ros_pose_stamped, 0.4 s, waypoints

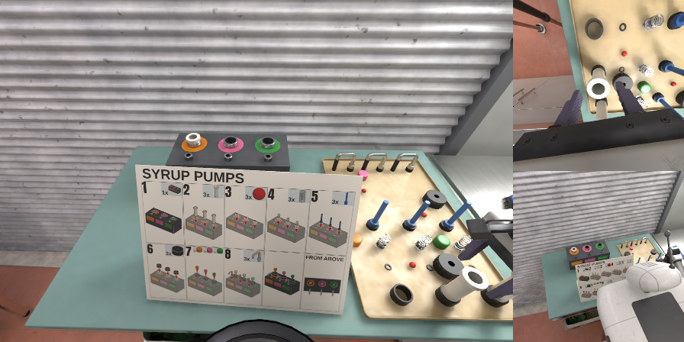R 447 -408 128, 0 0 -100, 99 14 0, 59. Base. Camera 252 2 566, 72 1 -69, 2 -100 0
pose: {position: {x: 0.4472, y: -0.4076, z: 0.1276}, orientation: {x: 0.655, y: 0.756, z: -0.003, w: 0.000}}
gripper: {position: 0.0588}
base: {forward: 0.0000, left: 0.0000, turn_left: 0.000}

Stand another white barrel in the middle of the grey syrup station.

pose: {position: {x: 0.4464, y: -0.4079, z: 0.1135}, orientation: {x: 0.655, y: 0.756, z: -0.003, w: 0.001}}
base: {forward: -0.0001, left: -0.0001, turn_left: 0.000}
